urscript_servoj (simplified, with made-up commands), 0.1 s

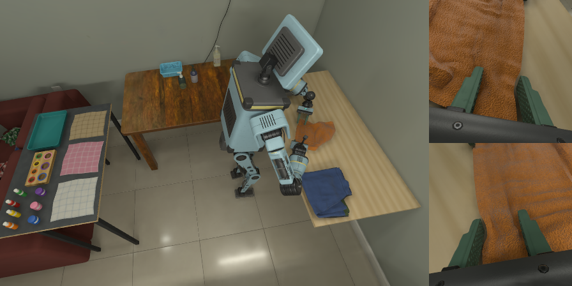R joints 29 47 -63 115 -143 28 -2, 349 -84 817, 39 69 -60, 88 -47 2, 44. L joints 68 28 -88 63 -54 67 -104, 433 84 818, -36 -70 -62, -88 47 -1, 44. Torso joints 505. Base. Camera -341 -901 2207, 5 55 -83, 99 -15 -4
right: servoj([0.5014, 0.8275, -1.1007, 2.0060, -2.4922, 0.4802, -0.0369])
right: rq_move(152)
left: servoj([1.1918, 0.4835, -1.5308, 1.0928, -0.9392, 1.1678, -1.8119])
left: rq_move(153)
set_torso([0.505])
set_base([0.000, 0.000, 0.0000])

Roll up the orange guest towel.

right: servoj([0.5056, 0.8237, -1.1028, 2.0063, -2.4904, 0.5005, -0.0331])
right: rq_move(166)
left: servoj([1.1936, 0.4814, -1.5338, 1.0894, -0.9418, 1.1706, -1.8070])
left: rq_move(165)
